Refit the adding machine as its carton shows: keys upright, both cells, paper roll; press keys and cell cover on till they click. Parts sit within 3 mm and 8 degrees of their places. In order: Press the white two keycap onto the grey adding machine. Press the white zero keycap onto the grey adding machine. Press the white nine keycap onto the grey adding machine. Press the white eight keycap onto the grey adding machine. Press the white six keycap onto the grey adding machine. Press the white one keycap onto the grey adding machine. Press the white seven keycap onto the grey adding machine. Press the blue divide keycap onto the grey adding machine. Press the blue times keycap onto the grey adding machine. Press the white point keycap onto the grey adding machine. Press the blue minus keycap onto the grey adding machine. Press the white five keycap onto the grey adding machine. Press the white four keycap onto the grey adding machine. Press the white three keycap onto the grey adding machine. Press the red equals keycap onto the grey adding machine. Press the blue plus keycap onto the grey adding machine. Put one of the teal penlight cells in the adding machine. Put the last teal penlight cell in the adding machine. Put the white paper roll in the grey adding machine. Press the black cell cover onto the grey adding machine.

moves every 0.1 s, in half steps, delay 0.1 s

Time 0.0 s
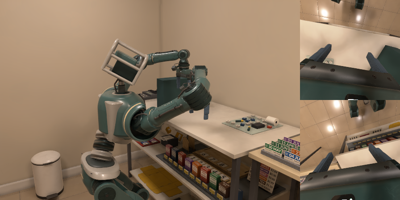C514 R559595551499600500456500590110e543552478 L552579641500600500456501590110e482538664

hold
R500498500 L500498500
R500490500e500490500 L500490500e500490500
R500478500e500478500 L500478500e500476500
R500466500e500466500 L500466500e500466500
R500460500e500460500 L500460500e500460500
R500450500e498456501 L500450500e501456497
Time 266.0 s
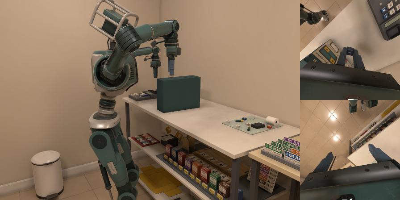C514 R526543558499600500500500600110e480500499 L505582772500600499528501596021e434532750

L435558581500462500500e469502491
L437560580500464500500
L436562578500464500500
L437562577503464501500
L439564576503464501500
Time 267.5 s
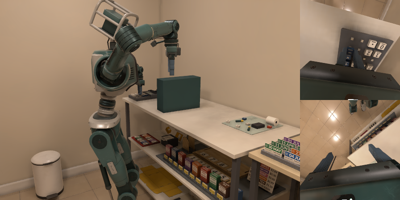C514 R526543558499600500500500600110e480500499 L472623812500600500451500587021e441538751

hold
hold
hold
hold
hold
hold
L502502499
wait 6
L498508501
L498518501499500503500
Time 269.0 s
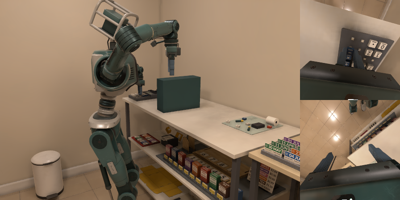C514 R526543558499600500500500600110e480500499 L473624812500600500451500587021e441538751

L498520501
L498518501
L500516500
L500518500
L499522498
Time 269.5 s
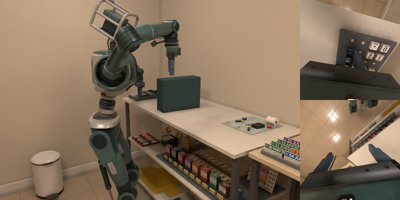C514 R526543558499600500500500600110e480500499 L472628812499600500451500587021e444540752

L499522498
L499524498
L499526498498500501500
hold
hold
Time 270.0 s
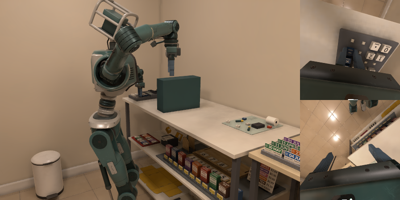C514 R525543557500600501500499600110e480500499 L473629812500600501451499587021e446540752

L499514498
L499502498498500501510
L499500498498500501503
hold
hold
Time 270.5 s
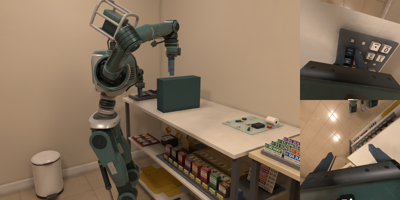C514 R526543558499600500500500600110e480500499 L472629812499600500451500587027e444540752

L500498500
hold
hold
hold
hold
L500492500
